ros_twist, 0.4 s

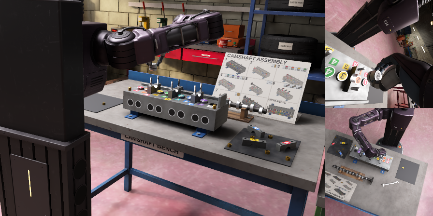R 445 -107 225, 18 29 -94, -85 53 0, 24, tips 13 20 104, 20 56 105, 6 58 105, -9 36 47, -18 35 42. Base. Camera -729 -605 445, 89 34 -31, 37 -93 5

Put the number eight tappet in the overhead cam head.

twist: {linear: {x: 0.000, y: 0.000, z: 0.000}, angular: {x: 0.00, y: 0.00, z: 0.00}}
gripper: {position: 0.009}
thumb: {thumb_x: 0.000, thumb_y: 0.000, thumb_z: 0.000}
index: {index_x: 0.000, index_y: 0.000, index_z: 0.000}
middle: {middle_x: 0.000, middle_y: 0.000, middle_z: 0.000}
ring: {ring_x: 0.000, ring_y: 0.000, ring_z: 0.000}
little: {little_x: 0.000, little_y: 0.000, little_z: 0.000}
cmd_vel: {linear: {x: 0.004, y: -0.098}, angular: {z: 0.001}}
